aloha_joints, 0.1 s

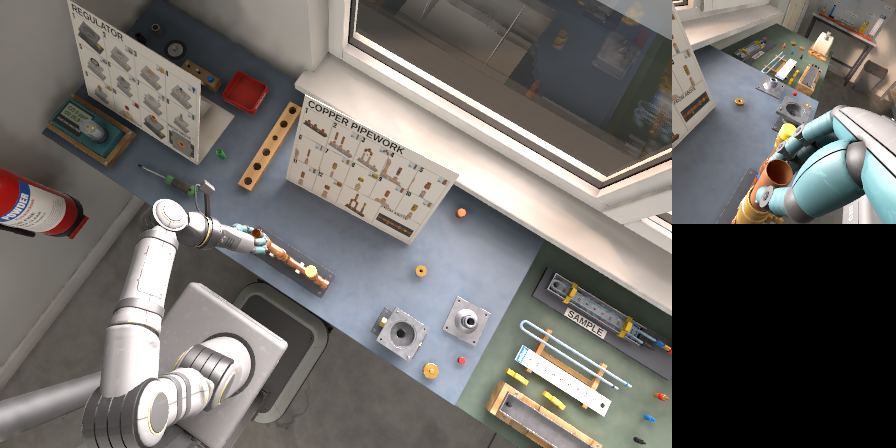R joints -10 -9 30 126 143 -78 -28, 352 83 303, 38 -2 -93, -4 -100 0, 17, tips 12 24 104, 18 53 105, 3 54 105. Torso joints 573. Base. Camera 316 -131 1176, 17 9 -98, 55 -84 2
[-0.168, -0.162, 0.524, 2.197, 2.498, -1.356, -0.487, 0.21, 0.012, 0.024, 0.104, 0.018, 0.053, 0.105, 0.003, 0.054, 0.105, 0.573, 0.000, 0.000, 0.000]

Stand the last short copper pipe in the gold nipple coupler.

[-0.169, -0.150, 0.527, 2.212, 2.491, -1.340, -0.465, 0.02, 0.013, 0.029, 0.103, 0.018, 0.051, 0.104, 0.004, 0.053, 0.105, 0.573, 0.000, 0.000, 0.000]
